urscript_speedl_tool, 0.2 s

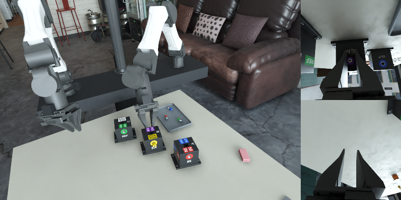R -284 419 494, 12 95 -30, 98 -17 -13, 24. L -41 484 533, 14 74 -66, 98 0 21, 16. Camera 522, -5 55 83, 100 8 0

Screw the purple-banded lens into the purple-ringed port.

speedl(in_tool([0.000, 0.000, 0.000, 0.00, 0.00, 0.00]), a=5) # right
rq_move(174) # right
speedl(in_tool([0.030, 0.000, 0.035, -0.01, 0.01, 0.02]), a=5) # left
rq_move(202) # left
